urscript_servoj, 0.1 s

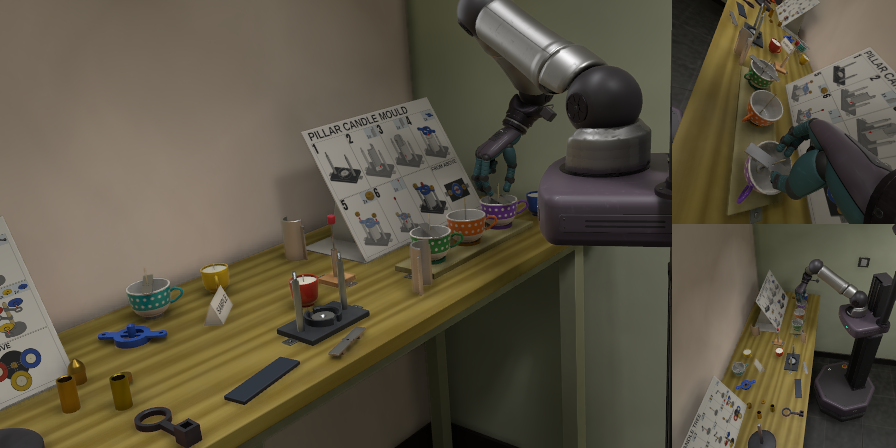R joints 45 65 -44 80 75 85 -146, 312 -431 103, 0 0 -100, 81 59 0, 29, tips 15 24 124, 24 69 125, 7 69 125, -10 40 66, -22 39 59. Torso joints 797. Base. Camera -1 1327 590, 36 -89 -29, -93 -35 -10
servoj([0.7851, 1.1399, -0.7746, 1.3902, 1.3006, 1.4850, -2.5494])
rq_move(177)
set_thumb([0.015, 0.024, 0.124])
set_index([0.024, 0.069, 0.125])
set_middle([0.007, 0.069, 0.125])
set_ring([-0.010, 0.040, 0.066])
set_little([-0.022, 0.039, 0.059])
set_torso([0.797])
set_base([0.000, 0.000, 0.0000])

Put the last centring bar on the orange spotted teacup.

servoj([0.7103, 1.0162, -0.8060, 1.5048, 1.2733, 1.4796, -2.5039])
set_thumb([0.015, 0.025, 0.124])
set_little([-0.022, 0.039, 0.058])
